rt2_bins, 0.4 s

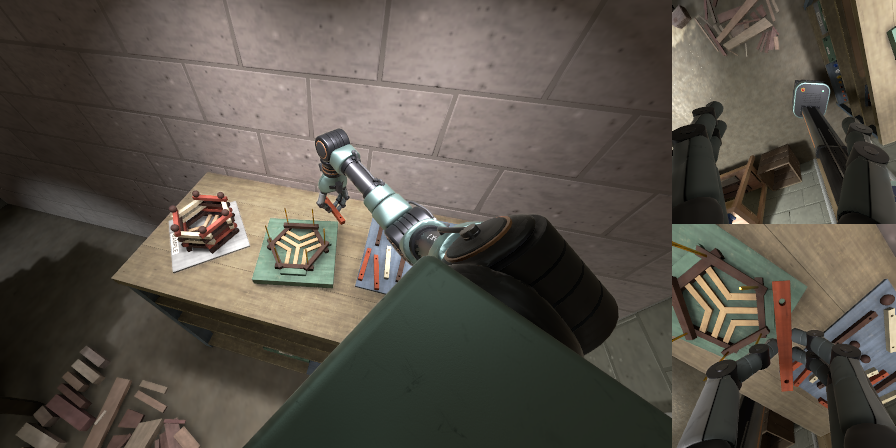R 535 -467 1057, 0 0 -100, -26 -96 0, 9, tips 0 -13 145, 12 14 147, -12 14 147. L 380 352 1442, 0 0 -100, 0 -100 0, 126, tips 0 75 145, 12 -74 147, -12 -74 147. Base. Head -45 50. Camera 108 -54 1683, 45 -45 -77, -71 -71 0

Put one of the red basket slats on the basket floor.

0 141 152 122 126 128 119 255 128 128 128 128 128 128 128 128 128 128 128 128 128 128 128 0 128 128 128 128 128 128 128 128 128 128 128 128 128 128
